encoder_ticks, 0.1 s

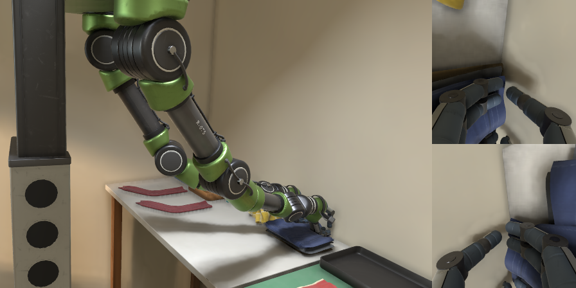R joints -18 33 38 -144 -17 -29, 802 -12 841, 68 15 -71, -72 -5 -70, 5, tips 0 -12 145, 12 11 147, -12 10 146. L joints -16 26 49 -112 -23 -61, 786 90 840, 70 2 -71, 71 11 70, 5, tips 0 12 145, 12 -10 146, -12 -10 146. Torso joints 655. Base. Camera -145 -981 1376, 44 88 -20, 90 -44 6
1839,2421,2476,406,1856,1716,5,0,-12,145,12,11,147,-12,10,146,1865,2342,2609,774,1787,1358,5,0,12,145,12,-10,146,-12,-10,146,655,0,0,2048

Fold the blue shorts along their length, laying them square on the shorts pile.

1839,2428,2455,382,1845,1741,8,0,-11,146,12,13,147,-12,15,148,1864,2345,2595,755,1784,1378,10,0,11,146,12,-16,149,-12,-14,148,654,0,0,2048
